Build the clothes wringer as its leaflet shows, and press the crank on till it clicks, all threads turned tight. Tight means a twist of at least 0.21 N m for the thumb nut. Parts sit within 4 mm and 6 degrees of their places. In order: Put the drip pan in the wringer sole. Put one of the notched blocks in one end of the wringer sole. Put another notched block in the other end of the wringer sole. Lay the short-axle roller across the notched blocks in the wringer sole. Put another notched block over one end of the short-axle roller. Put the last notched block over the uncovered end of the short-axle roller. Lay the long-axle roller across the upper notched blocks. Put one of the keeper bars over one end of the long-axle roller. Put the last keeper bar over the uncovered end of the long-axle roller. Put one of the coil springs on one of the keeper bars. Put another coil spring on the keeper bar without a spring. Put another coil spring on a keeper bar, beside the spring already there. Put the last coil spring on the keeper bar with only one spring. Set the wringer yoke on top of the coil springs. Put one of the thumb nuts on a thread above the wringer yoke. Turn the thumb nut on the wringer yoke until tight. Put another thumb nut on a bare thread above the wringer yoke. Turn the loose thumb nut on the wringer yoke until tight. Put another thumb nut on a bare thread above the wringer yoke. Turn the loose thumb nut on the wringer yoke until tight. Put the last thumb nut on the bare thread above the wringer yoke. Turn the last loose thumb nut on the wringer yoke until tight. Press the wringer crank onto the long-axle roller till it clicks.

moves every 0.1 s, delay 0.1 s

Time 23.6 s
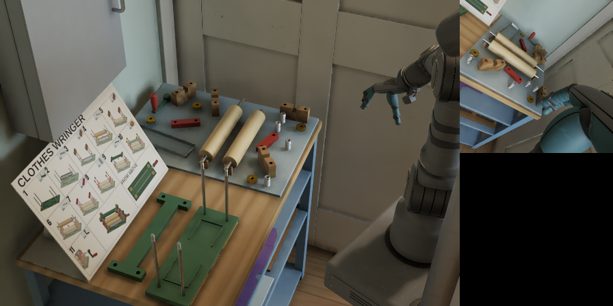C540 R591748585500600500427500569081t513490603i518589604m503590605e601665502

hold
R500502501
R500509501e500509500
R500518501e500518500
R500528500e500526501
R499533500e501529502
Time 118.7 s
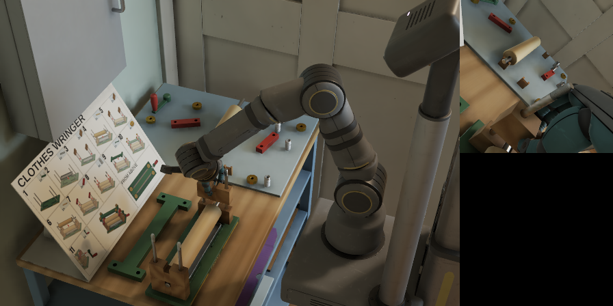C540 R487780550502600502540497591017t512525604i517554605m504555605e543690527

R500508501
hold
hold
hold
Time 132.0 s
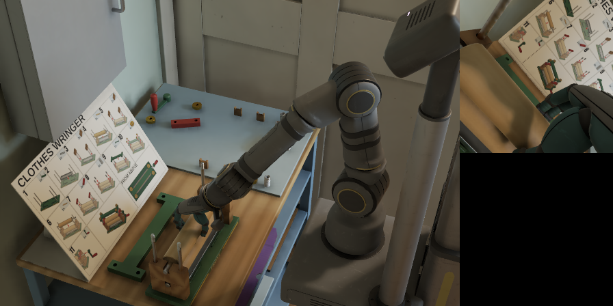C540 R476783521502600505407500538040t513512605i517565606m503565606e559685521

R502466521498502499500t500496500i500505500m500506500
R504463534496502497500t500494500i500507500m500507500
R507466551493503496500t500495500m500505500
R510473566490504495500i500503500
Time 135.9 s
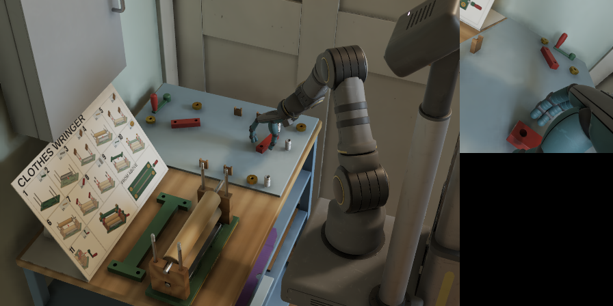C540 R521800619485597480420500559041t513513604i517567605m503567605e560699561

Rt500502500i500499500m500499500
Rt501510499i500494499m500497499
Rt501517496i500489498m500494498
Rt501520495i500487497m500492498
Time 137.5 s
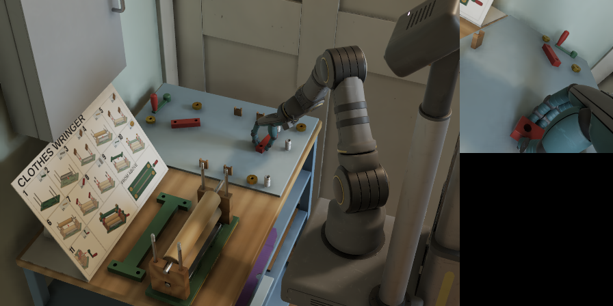C540 R521802619485597481420500559018t513526603i518556605m503557605e560700563

hold
R500497500
R499492500
R495482497500503499500
R489471493499506498500
R479461485497512496500
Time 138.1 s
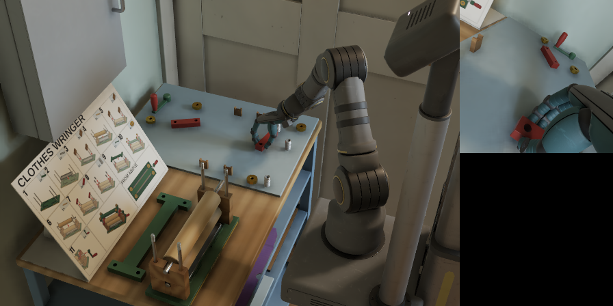C540 R520799619485597481420500560018t513526603i518555605m503557605e560699561

R470454477496518494500
R463454470495523492500
R460456466495525491500
R460460463496527491500
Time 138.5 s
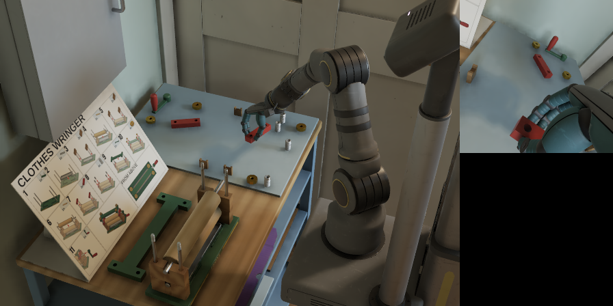C540 R512786612488597479433508573018t513526603i518555605m503557605e558691549

R462462460497527492500
R463464458498528493500
R465464455500529494500
R467463451502531495500
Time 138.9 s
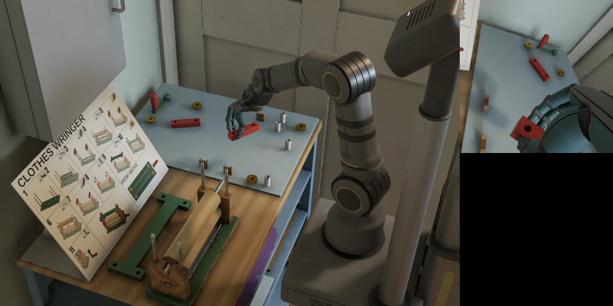C540 R500775599491597478456516588018t513526603i518555605m503557605e558687534

R469461446504533497500
R472458439507535499500
R474456434510537502500
R477458428512538504500
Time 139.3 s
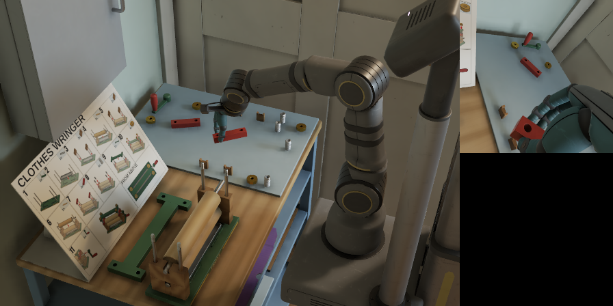C540 R491763582488598484488514598018t513526603i518555605m503557605e563685526

R481463427512537506500
R486474432511533507500
R490485441509528506500
R494496456506520504500
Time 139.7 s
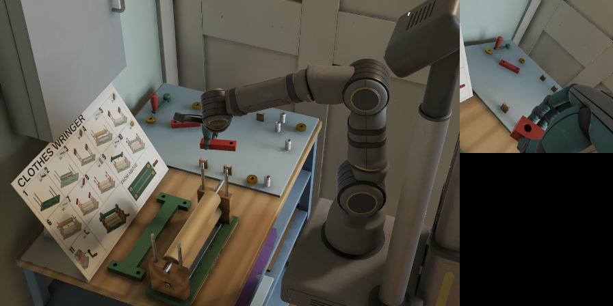C540 R484752561480598503525502597018t513526603i518555605m503557605e565685523

R496503470503513502500
R498505484
hold
hold
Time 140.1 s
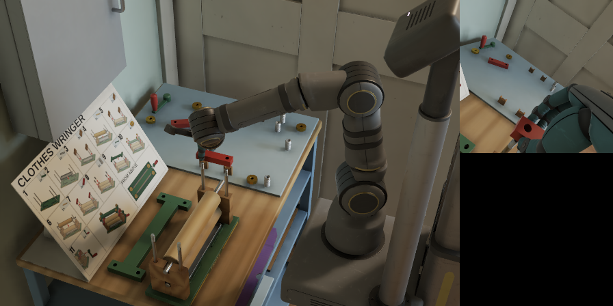C540 R483752552478597510539499592018t513526603i518555605m503557605e561685522

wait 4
R500500502
hold
hold
hold
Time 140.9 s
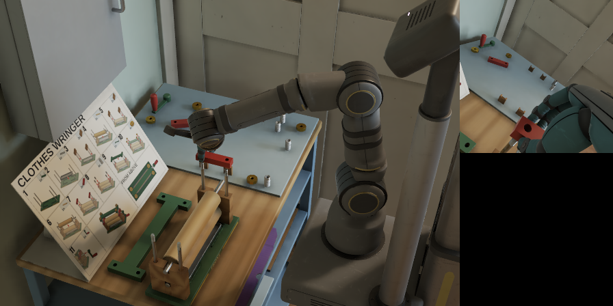C540 R483753552478597510539500592018t513526603i518555605m503557605e561685522

R500501501500501500500t502510497i499492498m501495499
R499504501500503499500
R499507501500505498500
R499508500500505498500
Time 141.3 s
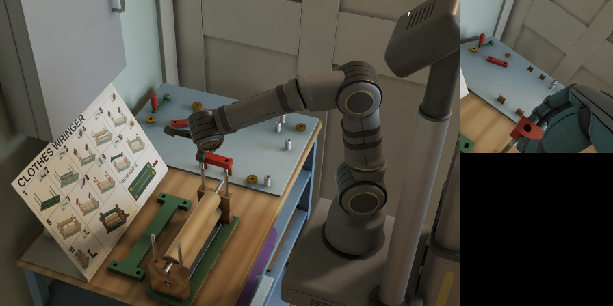C540 R483753552478597510540499592017t514526604i518555605m504556605e560685522

R499508500
R500509500
R500511501
hold
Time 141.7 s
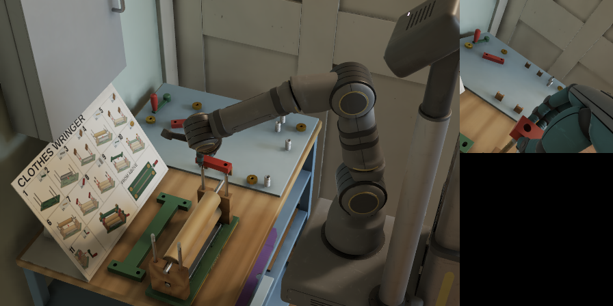C540 R483756552480597511544499590017t514525604i518555605m504556605e557686522

hold
R500502501
hold
hold
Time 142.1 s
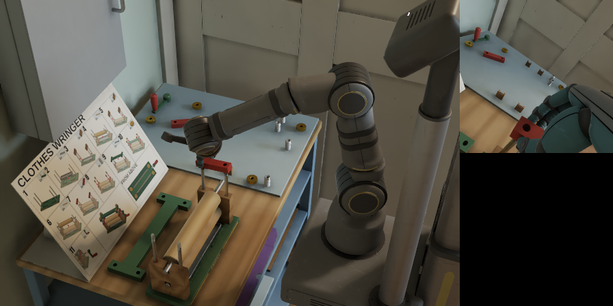C540 R483758552480597511544499590017t514525604i518555605m504556605e557686522

hold
R500497501
R500493501
R500490501
R500489501
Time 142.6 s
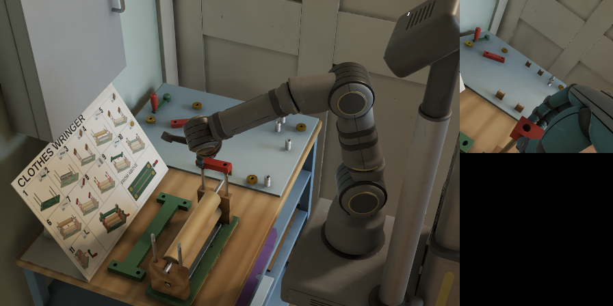C540 R483757552480597511544499590017t514525604i518555605m504556605e557686522

hold
R500495500
Rt499511497i500493498
hold
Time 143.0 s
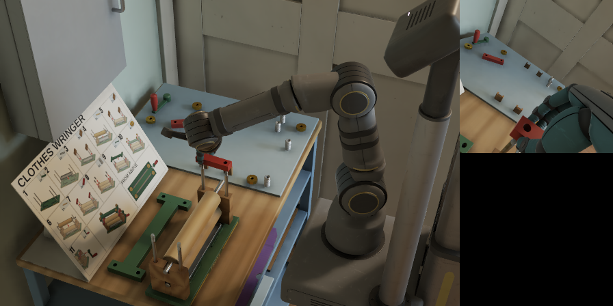C540 R483755552480597511544499590017t514525604i518555605m504556605e558685522

hold
R500500501501498501500
R500501501502496502500
R500502501
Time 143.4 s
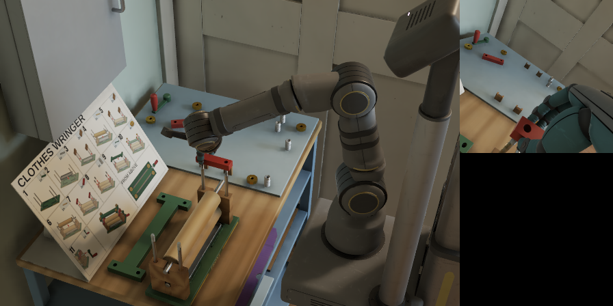C540 R483754552480597511543499590018t513525604i518555605m504556605e558685522

R500505501501497501500
R500507501
R500510501
hold
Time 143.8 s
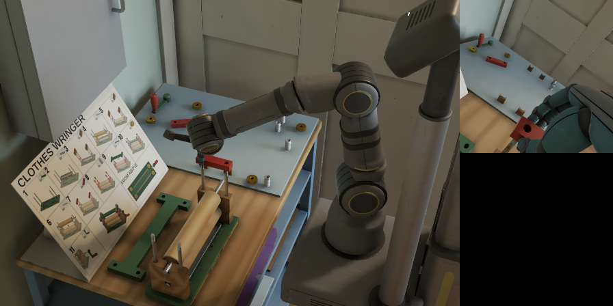C540 R483756552478597512540498592018t513525604i518555605m504556605e559685521

hold
R500502501t502511497
hold
hold
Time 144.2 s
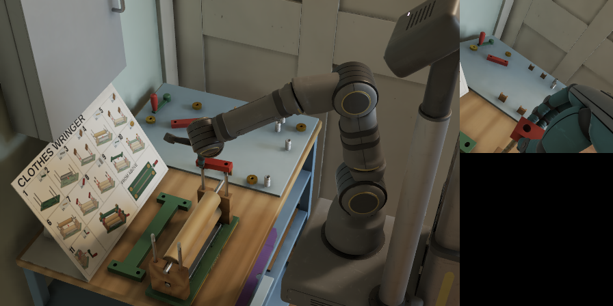C540 R483757552478597512540498592018t513525604i518555605m504556605e558685522

hold
R500503501
R500506501
R500511501
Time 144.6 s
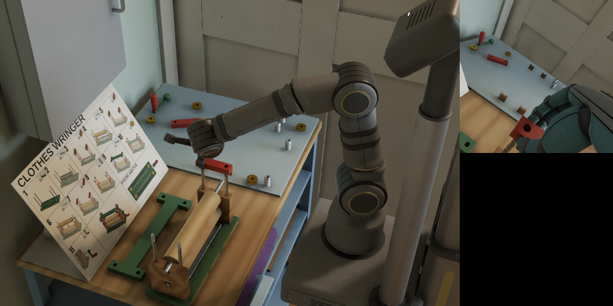C540 R483758552478597512540498592018t514525604i518555605m504556605e558685522

R500513500
R500511500
hold
hold
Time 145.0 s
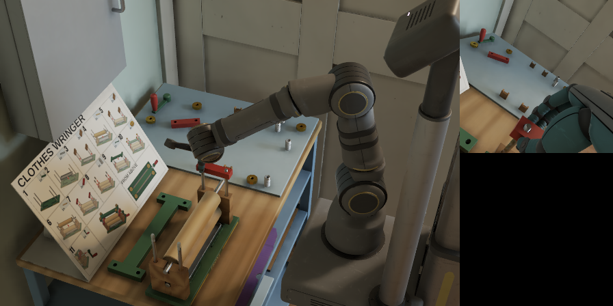C540 R483762552478597512540498592018t514525604i518555605m504556605e557686522

hold
R500500501
hold
R500501501
R500506501
R500513501
R500525501500499500500
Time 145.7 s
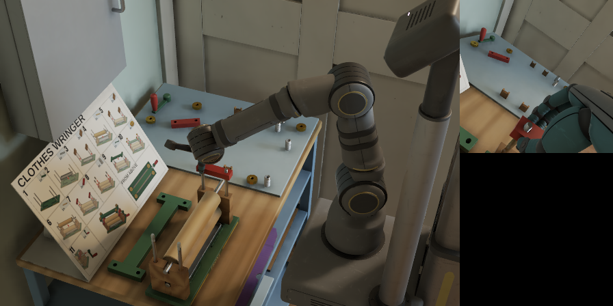C540 R483762552478597512540498592018t514525604i518555605m504556605e557686522

R500534501
R500537500
R500534500499499501500
R500525500
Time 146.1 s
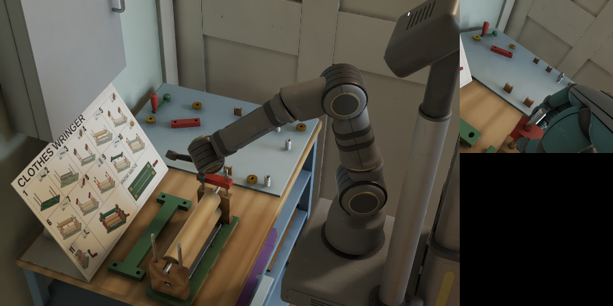C540 R483771552478597512539498592018t514525604i518555605m504556605e553687522

R500516501
hold
hold
hold
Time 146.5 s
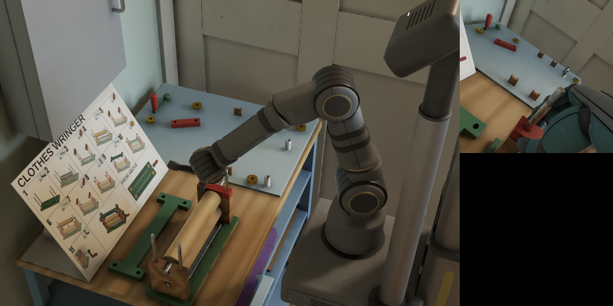C540 R483778552477597511539499592018t514525604i518555605m504556605e550687522

Rt500511497m500496498
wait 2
Rt500505498i500497499m500498499
Rt501500500i500499500m500500501
R500496501t500499500i500501500m500501500
R500490501t500499500i500502500m500502500
R499477502t500498500i500502500m500502500
R499464505500499500500t500497500i500503500m500503500
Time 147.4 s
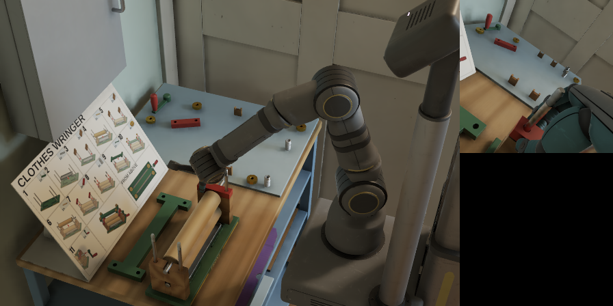C540 R483777552477597511539499592021t514523604i518557605m504557605e550687522

R498450510t499491500i500508500m500508500
R496442517500497499500t499491500
R493447529500496499500
R489461541500493499500
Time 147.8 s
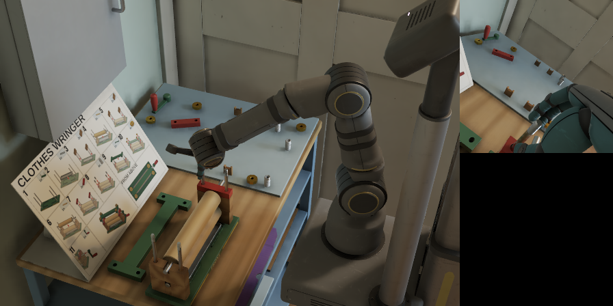C540 R482764554477597511538499593034t513517604i518564605m504564605e556686522

R486484556500492500500
R482505567500490500500t500499500
R481522575500489500500
R480531579500488500500
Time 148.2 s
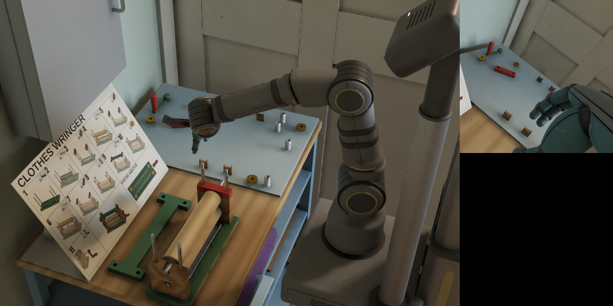C540 R479756568477597508531499595039t513514604i518565605m504566605e557686524

R480536581500487501500
R479538582500487501500
R479539582500487501500
R479539582501487501500
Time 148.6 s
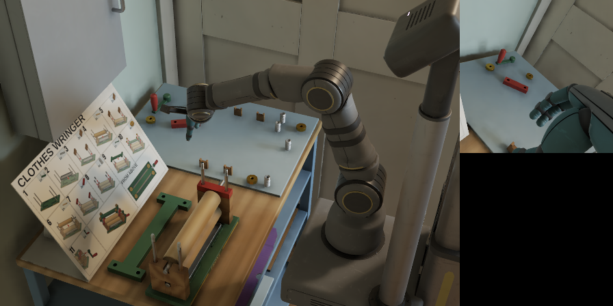C540 R472765592477597505518500598040t513513604i518565605m504566605e545690531

R480540582501487501500
R480540582501488501500
R480541581500488501500
R480542578500488501500
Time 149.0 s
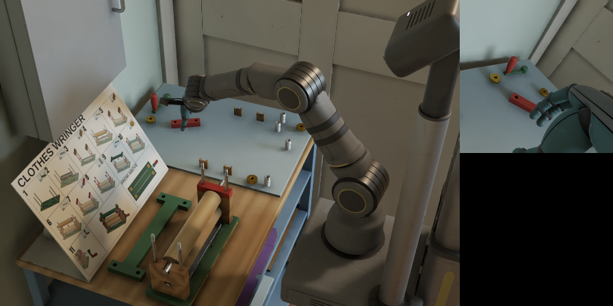C540 R466777617477597502505500600040t513513604i518565605m504566605e534700544

R482542570500489501500
R485540559500491501500
R490534544500493501500
R493527529
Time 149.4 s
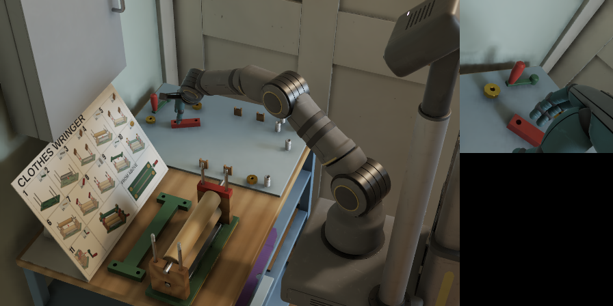C540 R460789639477597498493500600040t513513604i518565605m504566605e529718562

R496518516
R498510508
hold
hold
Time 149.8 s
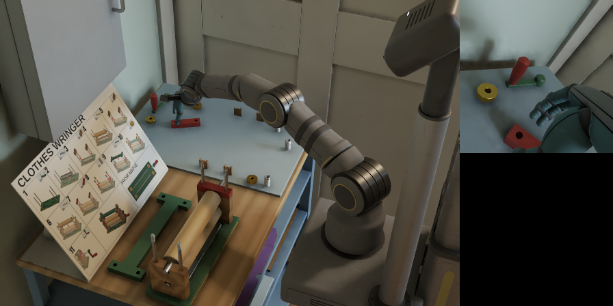C540 R459796646477597497489500599040t513513604i518565605m504566605e528729568

hold
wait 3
R500499499
hold
hold
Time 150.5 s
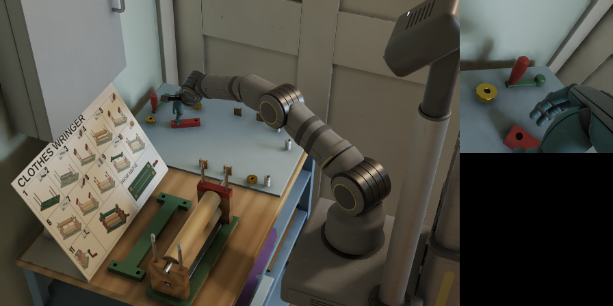C540 R459797646476597498489500599040t513513604i518565605m504566605e528729568

R500500499
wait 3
R500507500t500503500i500498500m500498500
R500513500t500505500i500495500m500495500
R500516500
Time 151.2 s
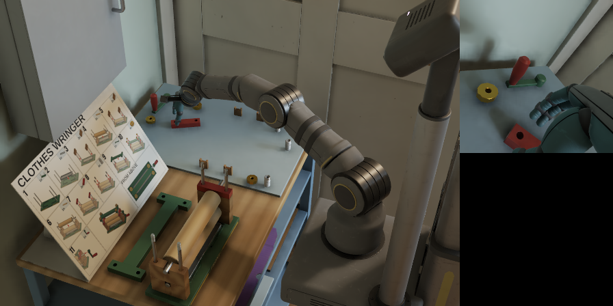C540 R459797646476597498489500599039t513513604i518565605m504565605e528729568

R500514500t500504500i500496500m500496500
R500509500t499503500i500496500m500496500
R500505500500499500500m500496500
Rt500503500i500497500m500496500
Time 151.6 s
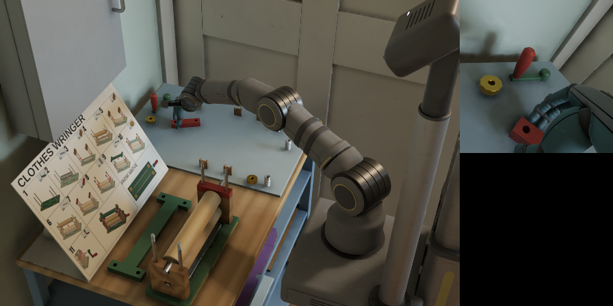C540 R459801646476597497489500599029t513518604i518560605m504560605e527731568

Ri500497500m500496500
Rt500503500i500497500m500496500
Rt500503500i500497500m500496500
Rt500503500i500497500m499495500
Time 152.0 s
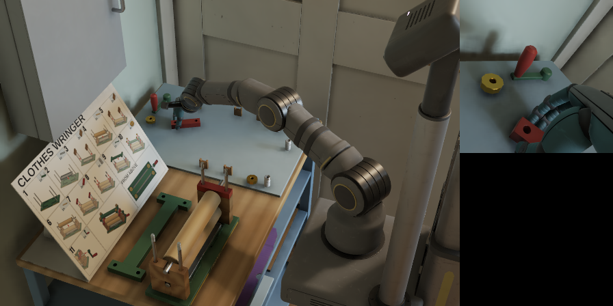C540 R458802646476597497488500599022t513521604i518556605m504555605e527732568

R500499500t500498500i500497500m499500500
R500496500500501500500i500496500m500501500
R501492499t500503500i499500500m500498500
R502482494t501511498i499498499m500496499
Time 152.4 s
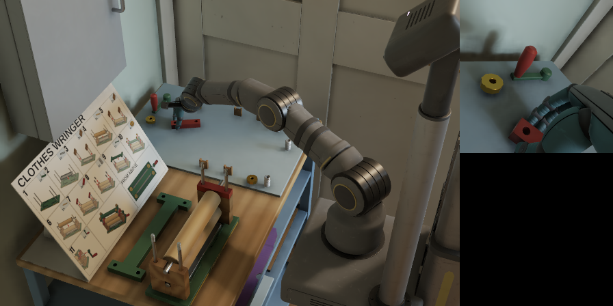C540 R458802646476597497489500599021t513520604i518553605m503554605e527732568

R504474486t501516496i500495498m500494498
R507464472500499500500i500493498
R511458458500498500500i500492498m501494498
R514456443500495500500
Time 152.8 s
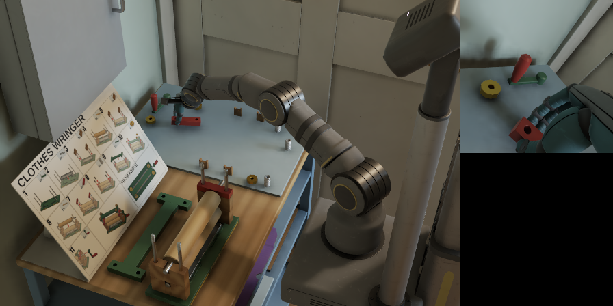C540 R459795643476597498489500599017t513523604i518553605m503553606e528724566

R518457432500494500500
R518460423499491500500
R518462419499489500500
R517463418499486500500
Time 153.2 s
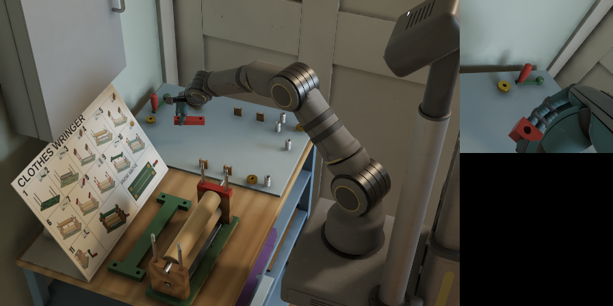C540 R464782624476597497484499599017t513523604i518553605m504553606e534704552

R516463418499483499500
R515463418499480499500
R514463417499476499500
R512462417500473499500
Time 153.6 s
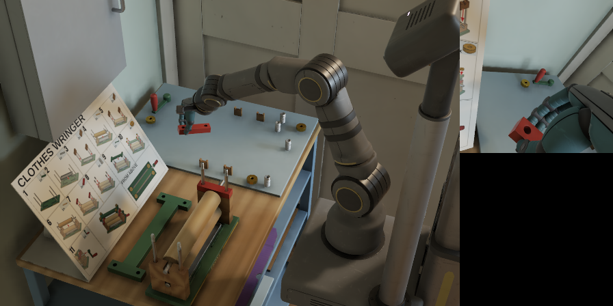C540 R469771599476597493468499595017t513523604i518553605m504553606e547691538

R510462417500470499500
R508462418500467499500
R506463419499464499500
R504466422499461499500
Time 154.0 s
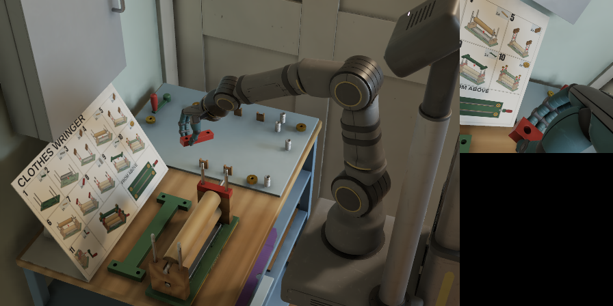C540 R472759574480597487443499582017t513523604i518553605m504553606e562685526

R503471424499460500500
R501478428499459500500
R500484431499458500500
R499490435499458500500
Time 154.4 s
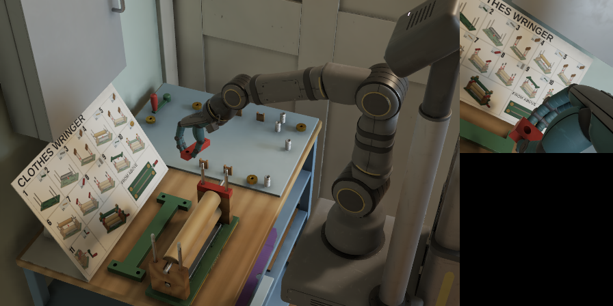C540 R474750551487597481415499553017t513523604i518553605m504553606e573684518

R497493439499458500500
R496496442499458500500
R496497444499458500500
R495498447499458500500
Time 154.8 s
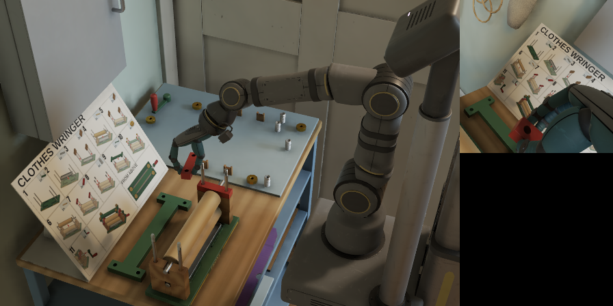C540 R474748531497597477401500513017t513523604i518553605m504553606e574685519

R495498448499458500500
R494498450499458500500
R493498452499458500500
R493498454499459500500
